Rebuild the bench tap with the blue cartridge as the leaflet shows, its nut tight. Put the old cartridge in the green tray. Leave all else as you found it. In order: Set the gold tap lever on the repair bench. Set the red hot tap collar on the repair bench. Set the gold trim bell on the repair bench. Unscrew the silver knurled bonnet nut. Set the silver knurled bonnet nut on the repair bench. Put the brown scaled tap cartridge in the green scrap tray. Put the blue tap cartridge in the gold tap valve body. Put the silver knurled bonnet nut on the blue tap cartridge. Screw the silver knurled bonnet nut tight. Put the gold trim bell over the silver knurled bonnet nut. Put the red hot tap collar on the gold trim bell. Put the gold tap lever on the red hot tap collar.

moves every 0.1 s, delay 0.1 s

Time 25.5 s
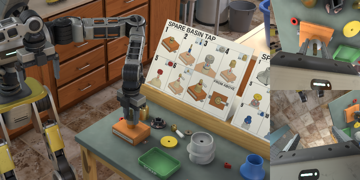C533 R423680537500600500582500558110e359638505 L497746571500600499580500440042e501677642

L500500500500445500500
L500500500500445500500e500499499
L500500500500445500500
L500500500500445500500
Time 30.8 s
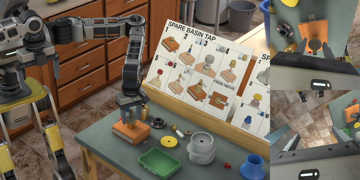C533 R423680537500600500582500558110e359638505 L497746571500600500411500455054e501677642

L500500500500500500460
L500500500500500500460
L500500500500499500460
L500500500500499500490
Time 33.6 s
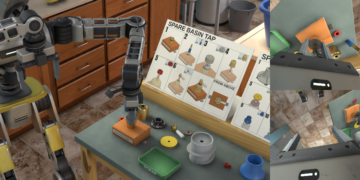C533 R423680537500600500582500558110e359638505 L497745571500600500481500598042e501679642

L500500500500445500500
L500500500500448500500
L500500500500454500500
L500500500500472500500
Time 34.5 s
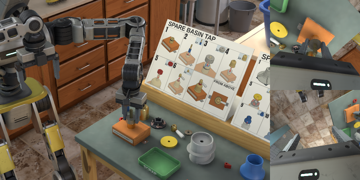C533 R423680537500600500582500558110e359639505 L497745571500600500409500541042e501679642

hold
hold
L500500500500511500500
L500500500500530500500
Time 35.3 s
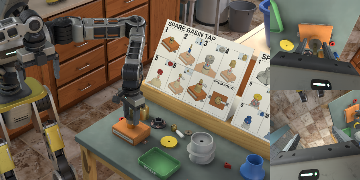C533 R423680537500600500582500558110e359638505 L497745571500600500457500590054e501678642

L500500500500556500500e501496500
L500500500500555500500
L500499500500555500500
L500500500500556500500
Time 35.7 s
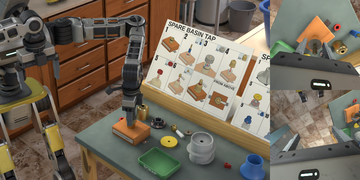C533 R423680537500600500582500558110e359639505 L497745571500600500529500596054e501678642

L500500500500556500500
L500500500500556500500e500498499
L500500500500555500500
L500501500500555500500
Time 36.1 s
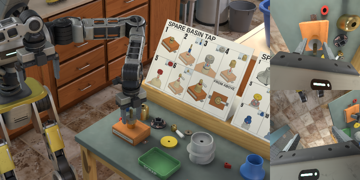C533 R423680537500600500582500558110e359638505 L497745571500600500595500531054e501677642

L500501500500556500500
L500500500500556499500
L500499500500556499500e501496499
L500500500500556500500
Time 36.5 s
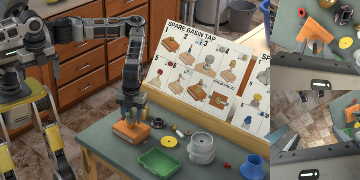C533 R423680537500600500582500558110e359638505 L497745571500600500591500459054e501678642

L500500500500556500500
L500500500500555500500
L500500500500555500500
L500500500500556500500e501496500
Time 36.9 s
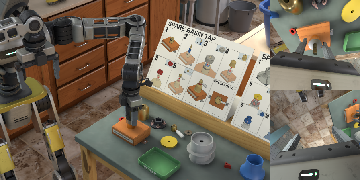C533 R423680537500600500582500558110e359638505 L497745571500600500519500402054e501678642

L500500500500556500500
L500499500500556500500
L500500500500554500500
L500500500499550500500
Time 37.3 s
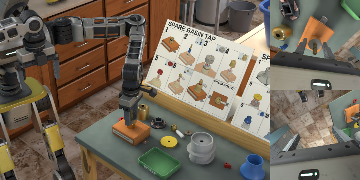C533 R423680537500600500582500558110e359638505 L497745571500600500447500415054e501677642

L500500500500537500500
L500500500500517500500
L500500500500504500500
L500500500
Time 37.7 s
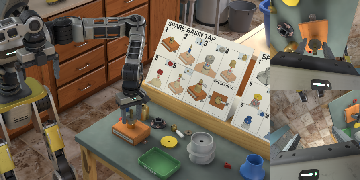C533 R423680537500600500582500558110e359638505 L497745571500600500411500454054e501677642

hold
L500500500500500500460
L500500500500500500460
L500500500500500500460
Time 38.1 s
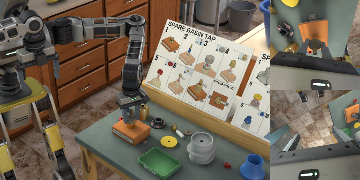C533 R423680537500600500582500558110e359638505 L497745571500600500411500455041e501677642

hold
L500500500500489500500
L500500500500470500500
L500500500500455500500e501496500
L500500500500448500500
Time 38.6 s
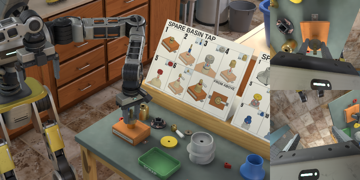C533 R423680537500600500582500558110e359638505 L497745571500600500423500437041e501677642

L500500500500445500500
L500500500500444500500
L500500500500444500500
L500500500500444500500
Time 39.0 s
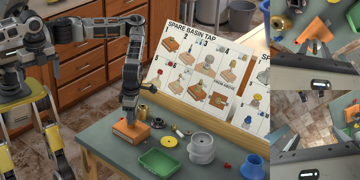C533 R423680537500600500582500558110e359638505 L497745571500600500493500400041e501677642

L500500500500444500500e500500501
L500500500500445500500
L500500500500445500500
L500500500500444500500e501498499
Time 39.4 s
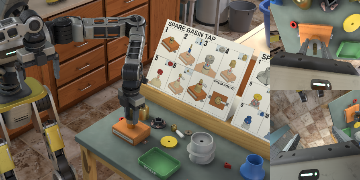C533 R423680537500600500582500558110e359638505 L497745571500600500577500436041e501678642

L500500500500444500500
L500500500500444500500
L500500500500444500500
L500500500500444500500
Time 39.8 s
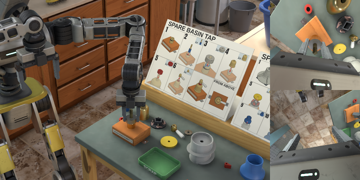C533 R423680537500600500582500558110e359639505 L497745571500600500600500506041e501677642

L500500500500444500500e500500500
L500500500500444500500
L500500500500445500500
L500500500500445500500e500500500
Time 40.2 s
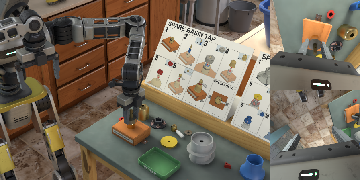C533 R423680537500600500582500558110e359638505 L497745571500600500553500585041e501678642

L500500500500444500500
L500500500500444500500
L500500500500444500500e500500501
L500500500499444500500
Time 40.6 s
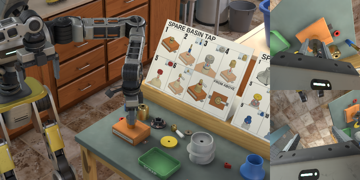C533 R423680537500600500582500558110e359638505 L497745571500600500482500598041e501678642

L500500500500446500500
L500500500500449500500e501497500
L500500500499463500500
L500500500500483500500
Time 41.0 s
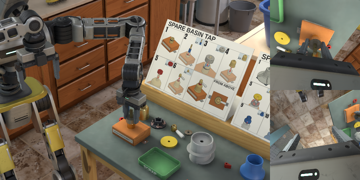C533 R423680537500600500582500558110e359638505 L497745571500600500416500554041e501678642

hold
hold
L500500500500500500512
hold
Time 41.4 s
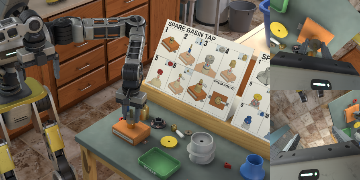C533 R423680537500600500582500558110e359639505 L497745571500600500409500541044e501678642

hold
hold
L500500500500503500500
L500500500500520500500
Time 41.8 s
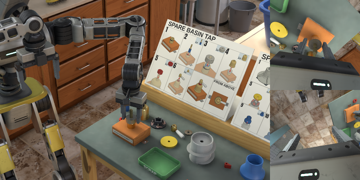C533 R423680537500600500582500558110e359639505 L497745571500600500409500541053e501678642

L500500500500539500500
L500500500500549500500
L500500500500553500500
L500500500500555500500
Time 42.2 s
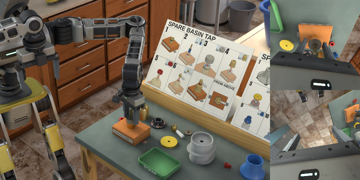C533 R423680537500600500582500558110e359639505 L497745571500600500457500590053e501678642

L500500500500556500500e500498500
L500500500500556500500
L500500500500556500500
L500500500500556500500
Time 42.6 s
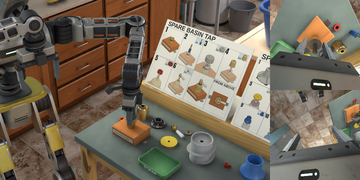C533 R423680537500600500582500558110e359638505 L497745571500600500539500592053e501678642

L500500500500556500500e501497499
L500500500500556500500
L500499499500555500500
L500500500500555500500
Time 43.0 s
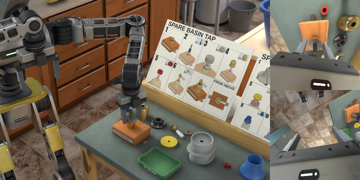C533 R423680537500600500582500558110e359639505 L497745571500600500595500531053e501678642

L500500500500556500500
L500500500500556500500e500498500
L500500500500556500500
L500501500500556499500
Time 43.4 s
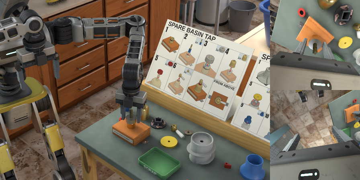C533 R423680537500600500582500558110e359638505 L497745571500600500591500458053e501678642

L500501500500555499500
L500500500500555500500e501496499
L500499500500556500500
L500499500500556500500
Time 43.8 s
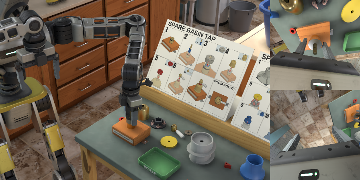C533 R423680537500600500582500558110e359638505 L497745571500600500519500402053e501677642

L500500501500556500500
L500500500500555500500
L500500500500555500500
L500500500500552500500e501496500
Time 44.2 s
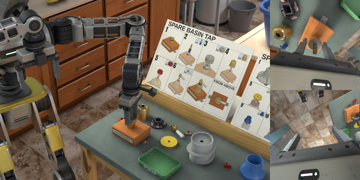C533 R423680537500600500582500558110e359638505 L497745571500600500439500421053e501677642

L500500500500546500500
L500500499500528500500
hold
hold
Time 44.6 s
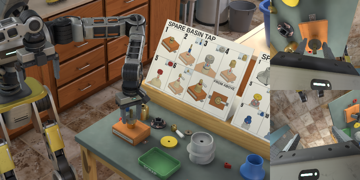C533 R423680537500600500582500558110e359638505 L497745571500600500411500454053e501676642

hold
L500500500500500500460
L500500500500500500460
L500500500500500500460
L500500500499500500490
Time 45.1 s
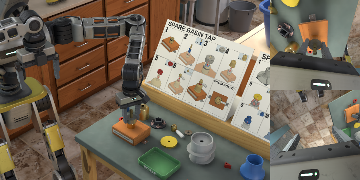C533 R423680537500600500582500558110e359638505 L497745571500600500411500454042e501676642

L500500500500489500490
L500500500500470500490
L500499500500455500500
L500499500500448500500
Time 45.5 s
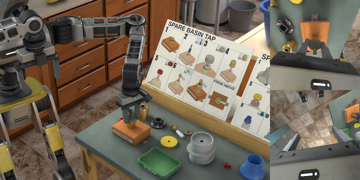C533 R423680537500600500582500558110e359638505 L497745571500600500423500437041e501677642

L500499500500445500500
L500499500500444500500e501497500
L500499500500444500500
L500499500500445500500
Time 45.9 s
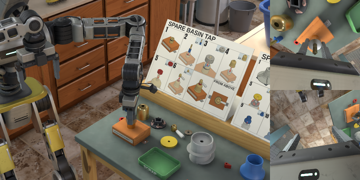C533 R423680537500600500582500558110e359638505 L497745571500600500493500400041e501677642

L500499500500445500500
L500499500500444500500
L500499500500444500500
L500498500500444500500e501496500
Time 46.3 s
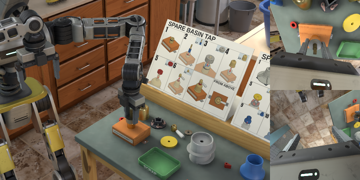C533 R423680537500600500582500558110e359638505 L497745571500600500577500437041e501678642

L500498500500444500500
L500498500500444500500
L500498500500444500500
L500498500500444500500
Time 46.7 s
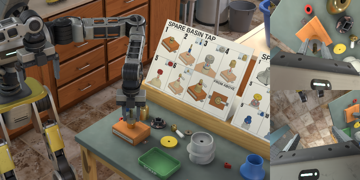C533 R423680537500600500582500558110e359638505 L497745571500600500599500516041e501677642

L500498500500444500500
L500498500500444500500e500499500
L500498500500445500500
L500498500500445500500
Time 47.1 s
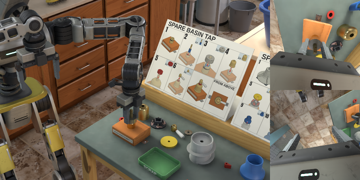C533 R423680537500600500582500558110e359638505 L497745571500600500561500579041e501678642

L500497500500444500500
L500497500500444500500e501497500
L500499500500444500500
L500500500500444500500
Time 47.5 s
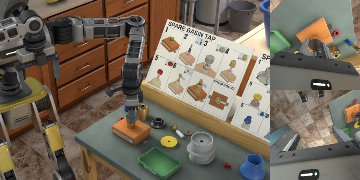C533 R423680537500600500582500558110e359639505 L497744571500600500482500598041e501678643

L499500500500446500500
L500500500500450500500
L500500500500463500500
L500500500500483500500
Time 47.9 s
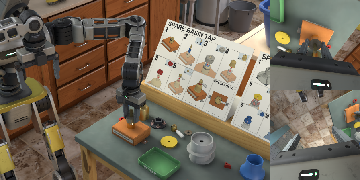C533 R423680537500600500582500558110e359639505 L497744571500600500412500548041e501678643

L500500500500496500500
hold
hold
L500493500500508500500e500495501
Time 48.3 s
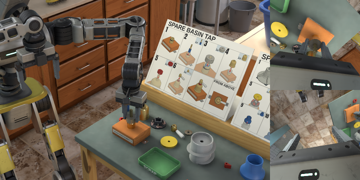C533 R423680537500600500582500558110e359639505 L497744571500600500409500541041e501679643

L500484500500518500500e500493502
L500473500500525500500e501492503
L500465500500529500500e499490502
L500462497500533500500
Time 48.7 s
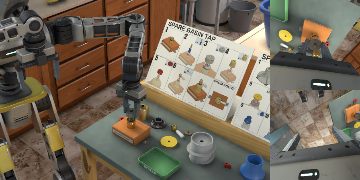C533 R423680537500600500582500558110e359638505 L497735571500600500424500565041e501676643

L501467492500537500500
L505484477501539500500
L507502463501540500500
L508520457500540500500
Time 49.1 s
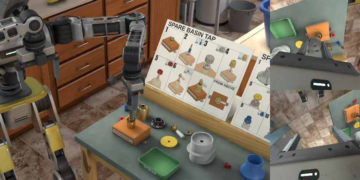C533 R423680537500600500582500558110e359638505 L499725564500600500471500596041e501673638

L509532457499539500500e499507459
L508542463499536499500
L506547470499533499500
L504547480499529500500
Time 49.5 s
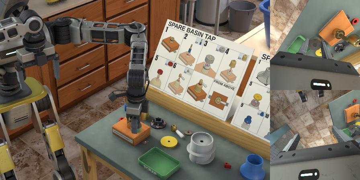C533 R423680537500600500582500558110e359638505 L502740547500600500528500596041e501676620

L503543489499524500500
L501535496499515499500
L500527499500507499500
L500518500
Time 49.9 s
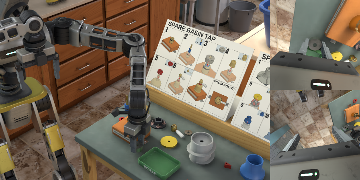C533 R423680537500600500582500558110e359638505 L503758542500600500556500583041e499686612

L500512500
L500506500
L500503500
hold
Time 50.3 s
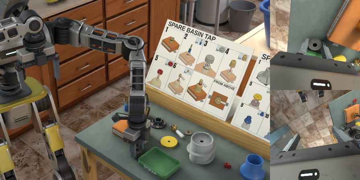C533 R423680537500600500582500558110e359638505 L503762542500600500556500583041e499687612

hold
L500500500500500500514
hold
hold
hold
